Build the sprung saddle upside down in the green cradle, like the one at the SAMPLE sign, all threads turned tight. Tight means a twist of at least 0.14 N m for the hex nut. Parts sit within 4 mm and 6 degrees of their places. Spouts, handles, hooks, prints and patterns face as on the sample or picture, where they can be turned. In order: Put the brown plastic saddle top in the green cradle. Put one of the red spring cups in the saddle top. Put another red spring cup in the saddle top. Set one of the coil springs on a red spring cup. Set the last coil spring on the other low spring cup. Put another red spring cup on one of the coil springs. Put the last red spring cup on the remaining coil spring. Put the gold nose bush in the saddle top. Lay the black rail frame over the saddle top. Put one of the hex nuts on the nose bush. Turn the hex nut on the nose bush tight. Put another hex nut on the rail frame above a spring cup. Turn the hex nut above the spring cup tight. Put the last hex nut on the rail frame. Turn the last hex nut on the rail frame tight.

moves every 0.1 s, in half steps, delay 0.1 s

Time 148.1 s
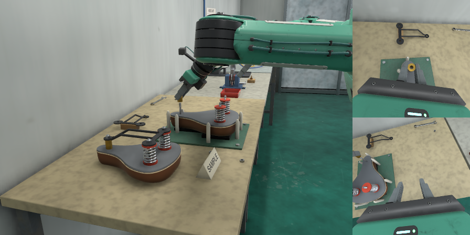C518 R566559568443579521536501593046e657515627 L500570529444576533552502585018e524512419

hold
hold
L501500496
L501504496
L501508496
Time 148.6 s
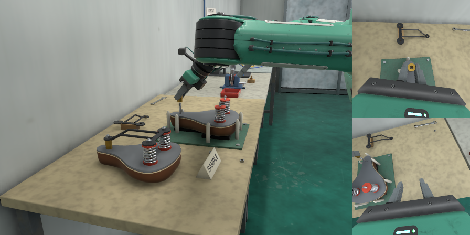C518 R566559568443579521536501593046e657515627 L500570529444576533552502585018e524512418

L501514496
L503518497
L501518498
L501514498
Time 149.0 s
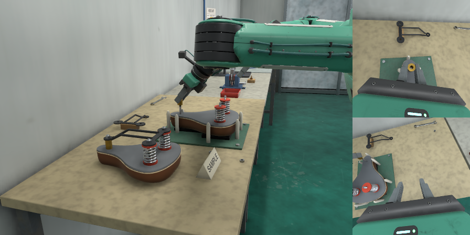C518 R566559568443579521536501593046e657515627 L500574529444576533553502585018e524515419

L501510496
hold
hold
hold
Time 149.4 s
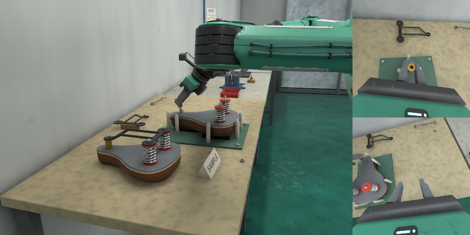C518 R566559568443579521536501593046e657515627 L500574529443575534552501585018e524515419

L503504497
L503500499
L503498499
L503500499
L503502497
L501506496
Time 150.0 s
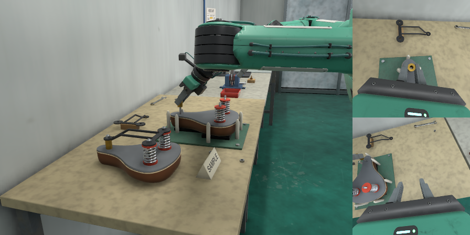C518 R566559568443579521536501593046e657515627 L500575529444576533552502585018e524515419

hold
hold
hold
L503506499
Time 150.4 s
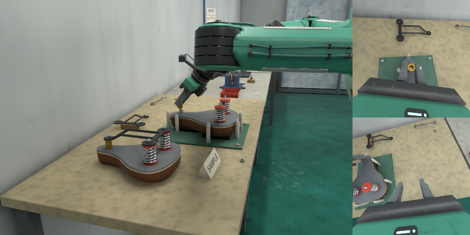C518 R566559568443579521536501593046e657515627 L500576529444576533552502585018e524516419

L503516499
L501524496
L499526496
L501520496e500510500
